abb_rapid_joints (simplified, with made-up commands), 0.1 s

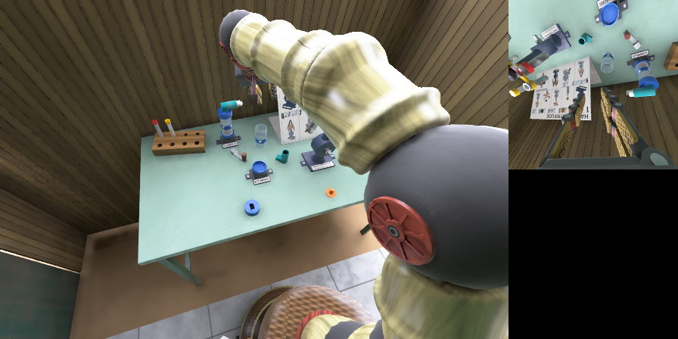R joints -37 4 19 79 -30 58 38, 630 303 303, 55 -11 -83, -12 97 -21, 34. Torso joints 55. Base. Camera 47 210 716, 57 13 -81, 22 -98 0
MoveAbsJ [-36.7,3.9,19.0,78.8,-29.6,57.6,37.6], v10, fine, tool0;
g_MoveTo 34.2;
Set_torso [54.8];
Set_base [0.0,0.0,0.0];

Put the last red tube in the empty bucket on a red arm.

MoveAbsJ [-39.4,7.5,18.3,75.7,-26.0,57.0,33.8], v400, fine, tool0;
